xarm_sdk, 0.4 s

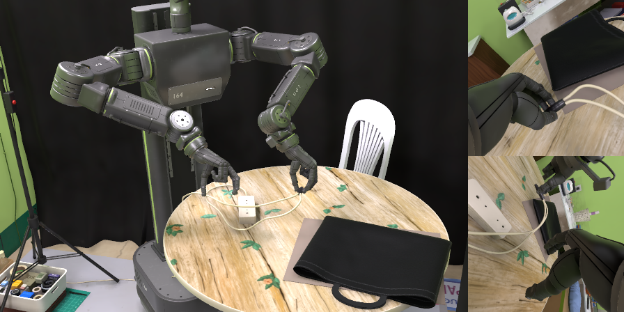R 562 -154 853, 42 -22 -88, 60 80 9, 69, tips 13 -1 104, 19 81 105, 6 80 105, -8 34 56, -18 33 50. L 615 70 818, 10 -21 -97, -67 -74 9, 8, tips 14 -28 104, 21 -48 105, 6 -49 105, -9 -36 47, -18 -35 43. Camera 1682 -708 1530, -80 43 -42, 49 87 -4
right.set_servo_cartesian([561.7, -153.7, 852.6, 174.4, 27.9, 140.3])
right.set_gripper_position(728)
right.move_thumb(12.7, -1.4, 104.4)
right.move_index(19.5, 80.6, 105.2)
right.move_middle(5.5, 79.8, 105.2)
right.move_ring(-8.4, 34.1, 56.0)
right.move_little(-17.7, 33.2, 49.8)
left.set_servo_cartesian([614.5, 70.2, 818.2, 174.5, -12.5, -41.0])
left.set_gripper_position(81)
left.move_thumb(14.0, -28.2, 104.1)
left.move_index(21.1, -48.0, 105.1)
left.move_middle(5.8, -49.1, 105.4)
left.move_ring(-8.9, -35.6, 47.3)
left.move_little(-18.3, -34.8, 42.9)

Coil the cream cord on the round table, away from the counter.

right.set_servo_cartesian([561.7, -153.4, 852.7, 174.4, 27.9, 140.3])
right.set_gripper_position(732)
right.move_thumb(12.8, -1.5, 104.9)
right.move_index(19.4, 80.7, 105.1)
right.move_middle(5.5, 79.9, 105.1)
right.move_little(-17.4, 33.3, 50.0)
left.set_servo_cartesian([597.3, 128.7, 786.6, 174.1, -3.0, -56.3])
left.set_gripper_position(0)
left.move_thumb(17.1, -49.2, 95.2)
left.move_index(18.0, -36.7, 100.2)
left.move_middle(4.8, -39.8, 101.3)
left.move_ring(-9.1, -35.8, 47.1)
left.move_little(-17.9, -34.7, 42.9)
